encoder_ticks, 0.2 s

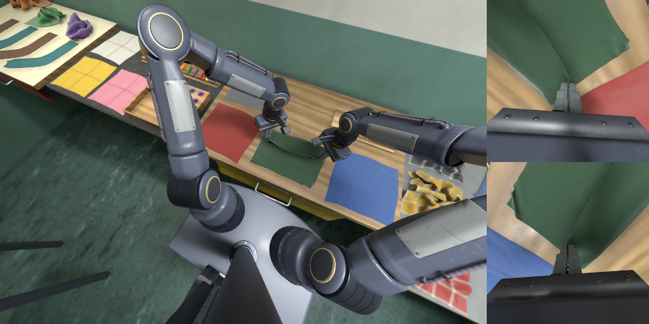R joints -4 37 17 107 -39 51 -89, 432 -102 864, 0 0 -100, 69 72 0, 2. L joints 18 39 41 112 -53 59 -75, 416 137 864, -1 0 -100, -77 64 0, 2. Torso joints 474. Base. Head 30 66. Camera 24 30 1464, 35 20 -92, 50 -87 0
2002,2471,2245,3264,1603,2631,1034,2,2255,2487,2510,3317,1445,2716,1195,2,474,0,0,2048,2386,2800

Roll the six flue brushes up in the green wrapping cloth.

2001,2477,2240,3270,1596,2620,1040,3,2261,2497,2514,3324,1430,2712,1206,3,474,0,0,2048,2386,2800
